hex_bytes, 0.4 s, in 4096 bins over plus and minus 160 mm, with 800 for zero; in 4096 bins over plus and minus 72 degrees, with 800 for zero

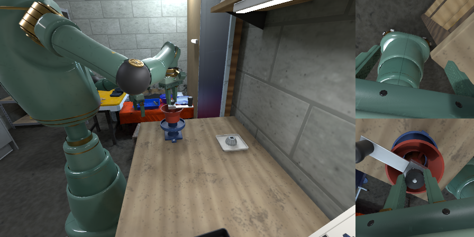R -35 276 711, 0 100 0, -66 0 -75, 30. L -252 418 907, 0 100 0, 56 0 -83, 110. Base. Camera 473, -1 46 89, 100 3 0

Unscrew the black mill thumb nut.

7FE8067FF7FE8052DFDD0800800800800800800000800800800
